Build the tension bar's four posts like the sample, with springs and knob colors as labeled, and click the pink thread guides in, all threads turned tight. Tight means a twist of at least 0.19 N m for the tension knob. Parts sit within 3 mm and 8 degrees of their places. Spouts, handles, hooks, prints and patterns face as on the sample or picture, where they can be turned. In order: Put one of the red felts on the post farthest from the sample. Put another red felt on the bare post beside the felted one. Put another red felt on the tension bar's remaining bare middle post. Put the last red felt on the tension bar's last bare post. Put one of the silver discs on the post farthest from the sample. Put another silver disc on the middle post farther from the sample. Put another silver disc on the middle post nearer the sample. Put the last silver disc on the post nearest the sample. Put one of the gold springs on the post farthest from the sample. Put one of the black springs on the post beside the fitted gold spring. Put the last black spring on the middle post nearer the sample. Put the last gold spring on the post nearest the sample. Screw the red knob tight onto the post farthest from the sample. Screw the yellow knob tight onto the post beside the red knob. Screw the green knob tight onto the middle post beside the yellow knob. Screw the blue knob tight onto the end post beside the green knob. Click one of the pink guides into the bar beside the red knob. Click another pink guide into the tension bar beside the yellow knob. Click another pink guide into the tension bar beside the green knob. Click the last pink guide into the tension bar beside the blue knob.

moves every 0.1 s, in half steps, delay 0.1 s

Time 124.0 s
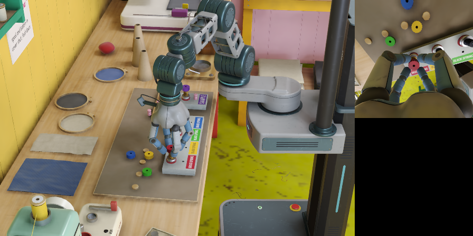C532 R494753610500600500587500549027t500478658i524500658m500524657r476500657e529674671

R500500500500432500500t500506500i495500500m500495500r505500500
Rt500500499i495500500m500499500r505500500
Rt500505498i495500498m500495498r504500498
Rt500512494i486500493m500485493r513500493
Rt500518491i478500487m500477488r521500488
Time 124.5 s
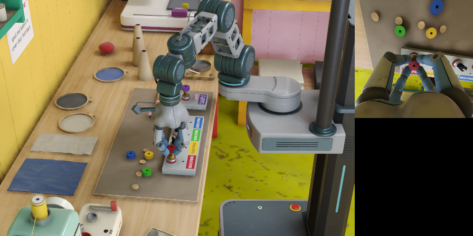C532 R494753610500600500569500572022t500480658i521500658m500521658r479500657e529674671

R502500501500508500500t500518490i476500486m500476486r523500487
R502500501500520500500t500517491
R502500501500546500500
R502500501500582500500m500477487
R502500501500606500500e501502504
